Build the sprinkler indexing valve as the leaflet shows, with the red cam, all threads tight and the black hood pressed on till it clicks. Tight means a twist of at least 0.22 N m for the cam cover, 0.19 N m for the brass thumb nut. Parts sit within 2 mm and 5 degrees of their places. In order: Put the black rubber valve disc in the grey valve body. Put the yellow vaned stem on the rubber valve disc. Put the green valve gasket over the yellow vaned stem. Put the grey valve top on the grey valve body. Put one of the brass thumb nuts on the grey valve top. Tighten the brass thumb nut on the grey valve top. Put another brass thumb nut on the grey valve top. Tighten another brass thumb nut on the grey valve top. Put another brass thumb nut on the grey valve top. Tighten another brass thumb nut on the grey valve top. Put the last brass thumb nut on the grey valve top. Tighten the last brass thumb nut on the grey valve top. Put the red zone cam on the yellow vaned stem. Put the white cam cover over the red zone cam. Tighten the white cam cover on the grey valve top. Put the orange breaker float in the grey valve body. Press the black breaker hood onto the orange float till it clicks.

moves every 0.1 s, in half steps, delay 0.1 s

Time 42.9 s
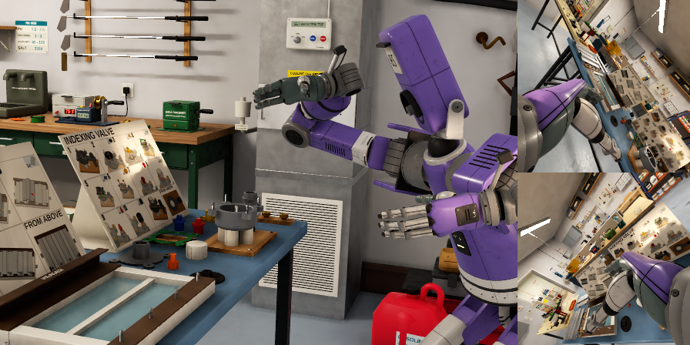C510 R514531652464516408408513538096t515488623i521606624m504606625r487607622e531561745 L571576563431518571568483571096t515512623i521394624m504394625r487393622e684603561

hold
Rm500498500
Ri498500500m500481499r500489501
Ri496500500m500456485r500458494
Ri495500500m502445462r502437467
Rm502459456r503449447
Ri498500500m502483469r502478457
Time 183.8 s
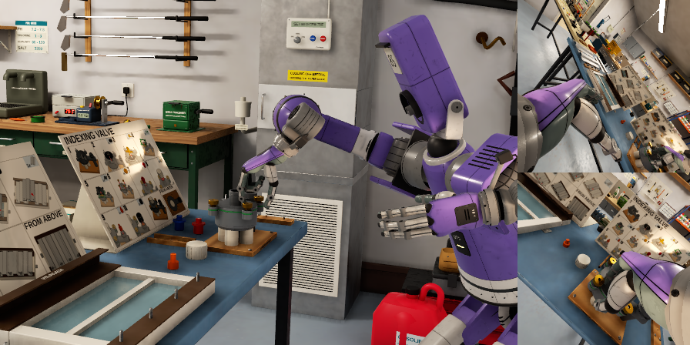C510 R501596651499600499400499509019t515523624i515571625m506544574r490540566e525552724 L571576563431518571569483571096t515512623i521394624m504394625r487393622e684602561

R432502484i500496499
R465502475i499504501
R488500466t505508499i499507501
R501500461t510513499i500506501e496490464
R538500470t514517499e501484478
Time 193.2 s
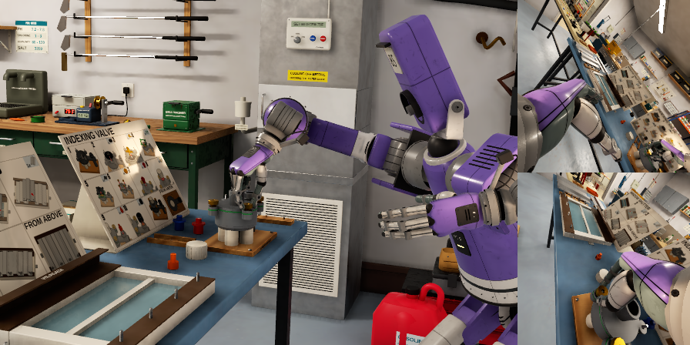C510 R497596647500600499415499447008t512531623i516563625m507545563r490542556e527559736 L571576563431518571568483571096t515512623i521394624m504394625r487393622e684602561

R500500502502528500500
R500500500502528500500t509538481r500501499
R498500500500528500500
R500500502500528500500
R500500502500524500500
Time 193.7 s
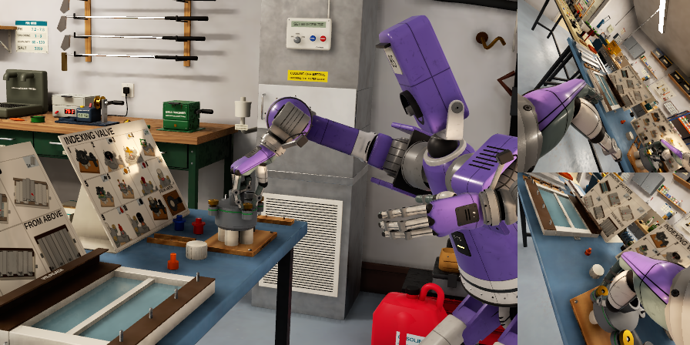C510 R497596647499600500405499470008t512531623i516563625m507545563r490543556e526556731 L571576563431518571568483571096t515512623i521394624m504394625r487393622e684602561

Rt510538481
hold
hold
R500500500500512498500
R500500500500524498500t510539480
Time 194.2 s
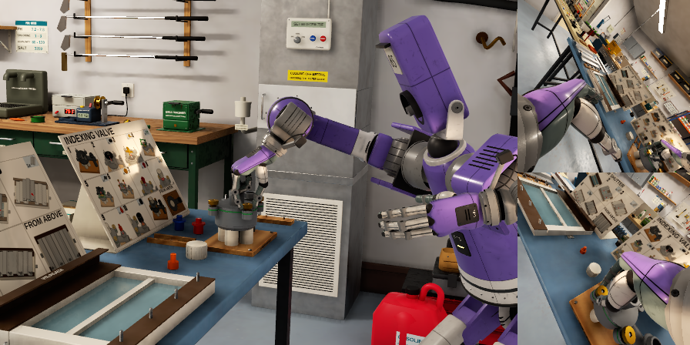C510 R497596647499600500403499478008t513531624i516563625m507545563r490543556e525556729 L571576563431518571568483571096t515512623i521394624m504394625r487393622e684602561

R500500500500528500500
R500500500500530500500
R500500500500530500500
R500500500500530500500e498486475
R500500502500530500500t512539480i507461478
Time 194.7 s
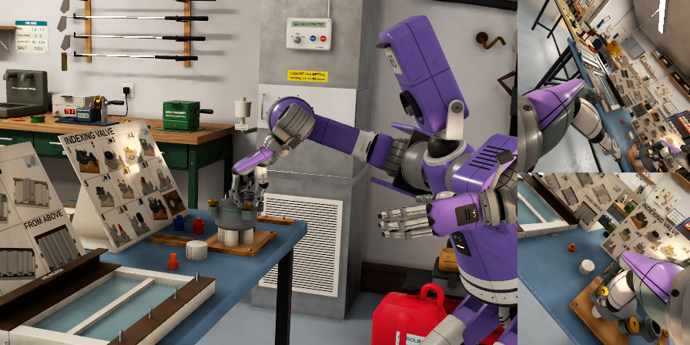C510 R497596647500600499400500503008t512531623i517563625m507545563r490543556e524554723 L571576563431518571568483571096t515512623i521394624m504394625r487393622e684602561

R500500502502526500500
R500500502502518500500
Rt514539480
hold
hold
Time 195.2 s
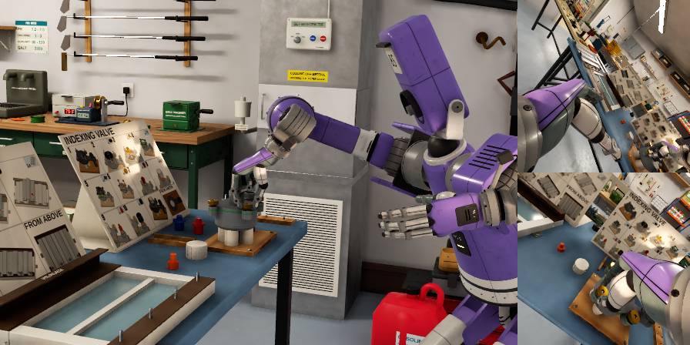C510 R496596647499600500402499519008t512531624i517563625m507545563r490543556e524552718 L571576562431518571568483571096t515512623i521394624m504394625r487393622e684602561

R500500500500514500500
R500500500500526500500
R500500500500534498500e503480470
R500500500500532500500t514539479i507462479e507472473
R500500500500522500500
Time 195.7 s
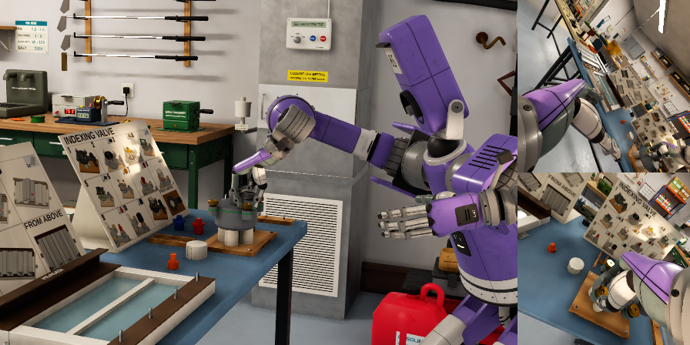C510 R496596647500600500407500536008t512531624i517563625m507545563r490543556e524551714 L571576563431518571568483571096t515512623i521394624m504394625r487393622e684602561

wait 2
Rt512531487i504470486
Rt505511497i501489497
Rt500499500i500501500
R500500500t500499500i499501500
Rt501499500i500502500
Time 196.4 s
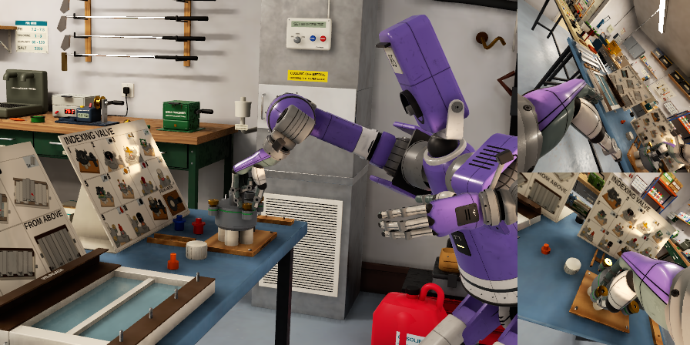C510 R496596647500600500409500542010t511529624i517564625m507545563r490543556e524549712 L571576563431518571568483571096t515512623i521394624m504394625r487393622e684602561

Rt501498500i500502500
Rt502494500i500505500m500499502r500499502
Rt503494500i499506499m500499505r500499505
Rt502497501i498503500m500498507r500499505
Rt502500500m500499507r500499505
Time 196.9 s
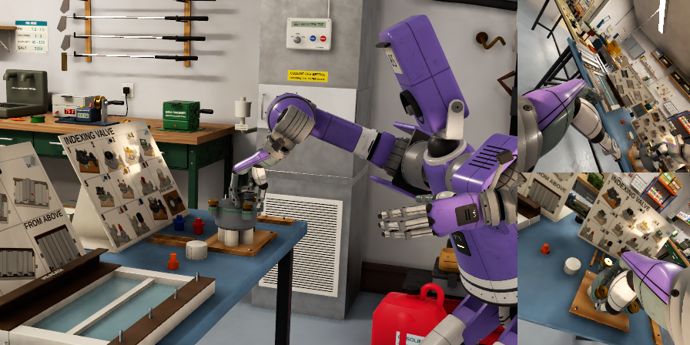C510 R496596647500600500409500542019t513523624i516570625m507544566r490542559e524549712 L571576563431518571568483571096t515512623i521394624m504394625r487393622e684602561

Rt501501500m500500506r500499505
Rt501501500i500499500m500500502r500499504
Rm500500502r500499503
hold
hold
R500474500t501497500i500502500
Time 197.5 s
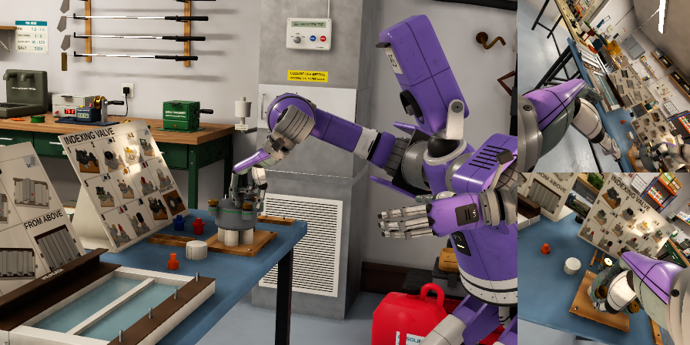C510 R496596647500600500409500542018t515524624i515570626m507543573r490540565e524549712 L571576563431518571568483571096t515512623i521394624m504394625r487393622e684602561

R499448504
R497432520500496500500t500498500
R494432542500494500500e518472545
R489458571500492500500e518488572
R488492594500490500500e516512594
